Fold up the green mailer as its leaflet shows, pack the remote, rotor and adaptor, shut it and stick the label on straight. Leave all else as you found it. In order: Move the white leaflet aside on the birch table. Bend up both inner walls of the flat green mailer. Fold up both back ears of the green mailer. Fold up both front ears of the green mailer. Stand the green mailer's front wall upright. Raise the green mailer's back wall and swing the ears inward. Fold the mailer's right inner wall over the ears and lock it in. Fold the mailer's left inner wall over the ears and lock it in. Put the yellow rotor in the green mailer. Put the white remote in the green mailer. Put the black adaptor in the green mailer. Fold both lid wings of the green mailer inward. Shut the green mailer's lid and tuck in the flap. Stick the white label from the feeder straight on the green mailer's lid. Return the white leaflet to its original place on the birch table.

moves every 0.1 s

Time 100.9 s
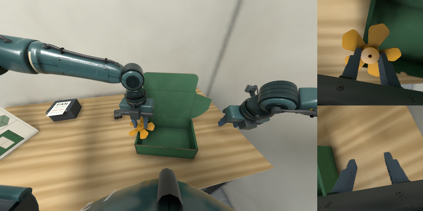C541 R571589321503593537600500492050e628524255 L481589318500600499600500491031e411512301 E504540

L526503508
L536511511
L538521512
L526535508e530518514
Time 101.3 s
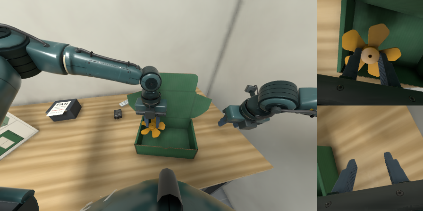C541 R571589321503593537600500492050e628524255 L495594323500600499600500491031e425516307 E504540

L510546504e517520510
L501542501
L499531500501500500500
L500522500
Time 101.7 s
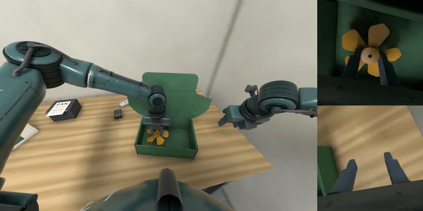C541 R571589321503593537600500492050e628524255 L497609324500600499600500491031e431524311 E504540

L500517500
L500509500
L499502500500500500511
L500500500
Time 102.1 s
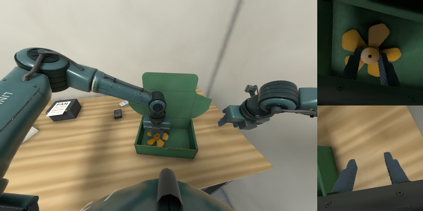C541 R571589321503593537600500492050e628524255 L497615324500600500600500491036e431526312 E504540

hold
hold
hold
hold
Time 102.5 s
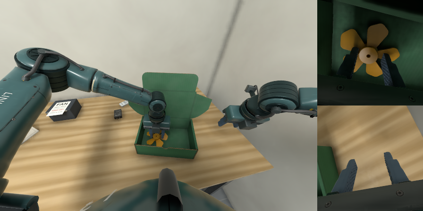C541 R571589321503593537600500492050e628524255 L497615324500600500600500491042e431526312 E504540

L500486500
L500470500
L499454500e491474492
L496447499500501500524e488471489
